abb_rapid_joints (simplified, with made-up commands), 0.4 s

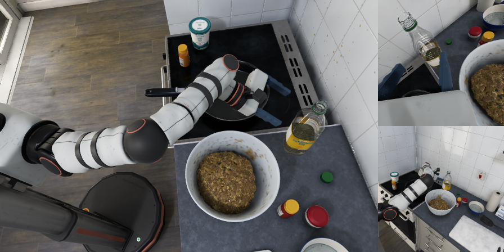R joints -18 120 78 -122 74 95, 385 -626 218, 2 -88 -47, -100 -2 0, 96. Torso joints 759. Camera -3 -595 860, 39 26 -88, 40 -91 -9
MoveAbsJ [-18.1,119.8,77.9,-121.6,74.2,95.1], v10, fine, tool0;
g_MoveTo 96.0;
Set_torso [759.4];

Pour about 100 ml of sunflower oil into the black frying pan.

MoveAbsJ [-30.2,119.3,65.7,-118.8,59.8,93.5], v200, fine, tool0;
